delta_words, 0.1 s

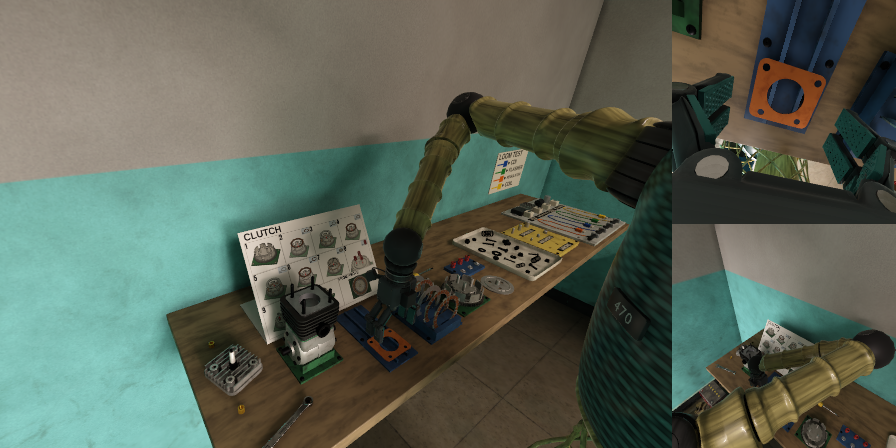R 163 565 625, 0 100 0, 80 0 60, 104. Base. Camera 642, 2 41 91, 100 -4 0

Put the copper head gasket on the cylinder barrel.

R down 10 cw 1 B500500500
